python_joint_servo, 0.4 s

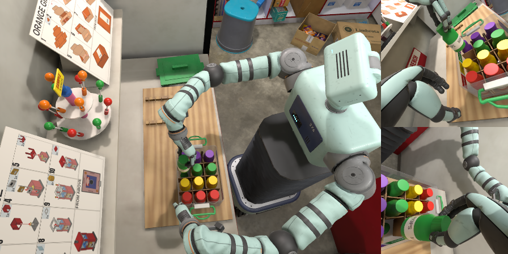R joints 82 30 -42 69 130 -101 -42, 560 -3 244, 26 15 -95, -49 87 0, 30, tips 13 18 105, 18 60 105, 4 61 106. L joints 67 38 -18 68 114 -112 -6, 608 184 210, 0 0 -100, -31 95 0, 40, tips 12 -13 105, 18 -65 106, 3 -66 105. Torso joints 237. Base. Camera 625 282 1109, -13 -42 -90, -97 26 1
right.servo_j([1.437, 0.529, -0.726, 1.209, 2.275, -1.765, -0.741])
right.gripper.move(0.030)
right.move_thumb(0.013, 0.018, 0.105)
right.move_index(0.018, 0.060, 0.105)
right.move_middle(0.004, 0.061, 0.106)
left.servo_j([1.169, 0.655, -0.307, 1.194, 1.987, -1.957, -0.113])
left.gripper.move(0.040)
left.move_thumb(0.012, -0.013, 0.105)
left.move_index(0.018, -0.065, 0.106)
left.move_middle(0.003, -0.066, 0.105)
torso.move(0.237)
base.move(0.000, 0.000, 0.000)

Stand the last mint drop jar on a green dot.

right.servo_j([1.316, 0.498, -0.729, 1.233, 2.154, -1.681, -0.834])
right.gripper.move(0.015)
right.move_thumb(0.013, 0.029, 0.103)
right.move_index(0.018, 0.054, 0.104)
right.move_middle(0.004, 0.056, 0.105)
left.move_thumb(0.013, -0.012, 0.105)
left.move_middle(0.004, -0.066, 0.105)
